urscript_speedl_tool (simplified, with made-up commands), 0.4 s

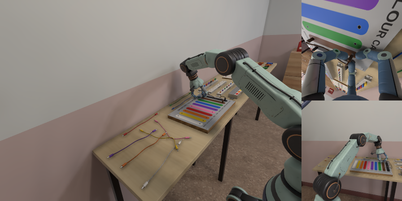R 321 459 979, 42 91 -1, -41 20 89, 21, tips 0 -19 133, 16 9 133, -16 9 133. Base. Camera 495, -4 42 91, 100 9 0

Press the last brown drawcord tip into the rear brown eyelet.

speedl(in_tool([-0.006, -0.004, -0.004, -0.09, 0.67, 1.07]), a=5)
rq_move(217)
set_thumb([0.000, 0.000, 0.000])
set_index([-0.004, -0.001, -0.001])
set_middle([0.000, 0.000, 0.000])
set_base([0.000, 0.000, 0.000])
